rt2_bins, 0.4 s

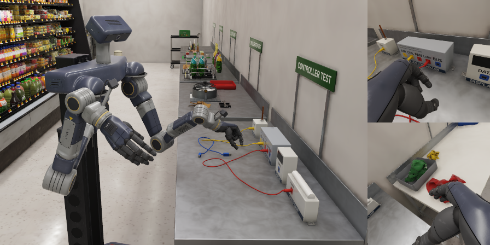R 384 -448 316, 58 52 -63, 59 -80 -11, 96, tips 15 -12 123, 21 106 124, 4 106 125, -13 107 122, -28 104 102. L 608 146 124, 51 -9 -85, -44 -88 -17, 13, tips 15 -27 124, 15 -67 126, 7 -43 74, -10 -40 66, -21 -39 60. Base. Camera 742 -1393 706, -24 92 -30, 97 25 1

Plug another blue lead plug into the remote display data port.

0 127 129 128 128 128 128 0 128 128 128 128 128 128 128 128 128 128 128 128 128 128 128 68 176 113 115 120 54 219 128 128 128 128 128 128 128 128 128 128 128 128 128 128 128 128 128 128
